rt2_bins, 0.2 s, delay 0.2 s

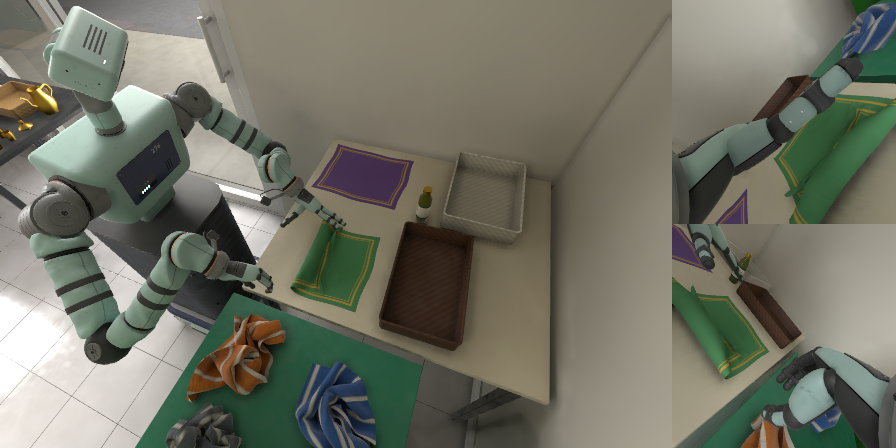R 516 -151 134, 14 3 -99, 97 21 14, 31, tips 13 17 104, 17 61 106, 3 61 105. L 556 101 104, 13 -1 -99, -99 8 -13, 81, tips 102 -1 27, 22 -121 82, 3 -129 86. Base. Camera 871 -389 838, -28 54 -79, 92 38 -7

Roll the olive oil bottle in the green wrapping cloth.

0 128 128 128 128 128 128 157 128 128 128 128 128 128 128 128 128 122 122 117 124 119 130 1 128 128 128 128 128 128 128 128 128 128 128 128
